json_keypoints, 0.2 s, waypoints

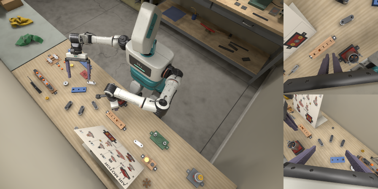R 480 -272 222, 47 34 -82, 58 -81 0, 128. L 453 46 115, -1 0 -100, -55 -84 1, 14. Base. Camera 700 456 1151, -38 -29 -88, -65 76 3
{"right": {"points": [424.2, -312.5, 320.4, 437.5, -212.0, 222.5, 523.3, -332.5, 222.2]}, "left": {"points": [454.4, 46.4, 235.0, 443.8, 31.6, 115.1, 462.7, 60.4, 114.9]}, "base": [0.0, 0.0, 0.000]}

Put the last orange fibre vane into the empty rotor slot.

{"right": {"points": [424.0, -312.4, 320.3, 437.2, -211.8, 222.4, 523.1, -332.4, 222.0]}, "left": {"points": [481.3, 69.1, 227.1, 476.2, 52.8, 107.1, 486.0, 85.8, 107.1]}}
